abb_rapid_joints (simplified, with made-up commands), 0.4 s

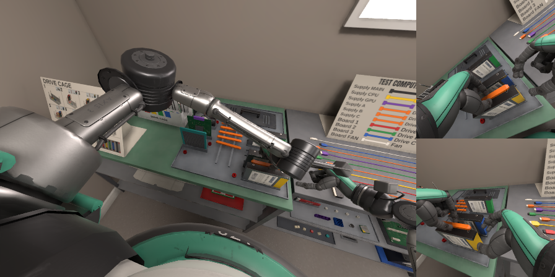R joints -21 24 18 121 73 -63 9, 372 -217 107, 0 75 -66, 100 0 0, 36, tips 15 21 124, 24 72 126, 6 72 126, -10 41 66, -21 39 59. L joints 91 4 -107 105 49 -85 111, 378 -116 131, 0 0 -100, -100 -2 0, 1, tips 15 -35 124, 16 -57 125, 6 -45 63, -10 -42 56, -22 -42 51. Torso joints 359. Base. Head 17 49. Camera 88 22 562, 61 19 -77, 28 -96 -1
T_ROB_R: MoveAbsJ [-21.1,24.0,18.0,121.1,73.1,-63.3,9.0], v10, fine, tool0;
T_ROB_R: g_MoveTo 35.5;
T_ROB_R: Set_thumb [14.9,21.3,124.2];
T_ROB_R: Set_index [24.0,71.9,125.5];
T_ROB_R: Set_middle [5.9,71.8,125.6];
T_ROB_R: Set_ring [-9.7,40.6,65.7];
T_ROB_R: Set_little [-21.1,39.0,59.3];
T_ROB_L: MoveAbsJ [91.1,3.5,-107.1,105.1,48.7,-84.7,110.5], v10, fine, tool0;
T_ROB_L: g_MoveTo 1.0;
T_ROB_L: Set_thumb [14.8,-35.4,124.0];
T_ROB_L: Set_index [15.9,-57.5,125.1];
T_ROB_L: Set_middle [6.4,-45.2,62.7];
T_ROB_L: Set_ring [-10.3,-42.0,56.2];
T_ROB_L: Set_little [-22.0,-42.1,50.6];
Set_torso [358.7];
Set_base [0.0,0.0,0.0];
Set_head [16.5,48.7];

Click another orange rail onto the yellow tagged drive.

T_ROB_R: Set_thumb [15.0,21.3,124.2];
T_ROB_R: Set_index [24.0,72.0,125.5];
T_ROB_R: Set_middle [5.9,71.9,125.6];
T_ROB_R: Set_ring [-9.7,40.5,65.6];
T_ROB_R: Set_little [-21.0,39.6,58.5];
T_ROB_L: MoveAbsJ [90.1,3.2,-107.8,104.9,47.7,-84.9,111.8], v30, fine, tool0;
T_ROB_L: g_MoveTo 0.0;
T_ROB_L: Set_thumb [15.8,-44.7,120.4];
T_ROB_L: Set_index [17.3,-47.4,121.6];
T_ROB_L: Set_ring [-10.5,-42.2,56.1];
T_ROB_L: Set_little [-21.6,-42.1,50.4];
Set_base [-0.1,-0.2,0.0];
Set_head [16.5,48.5];
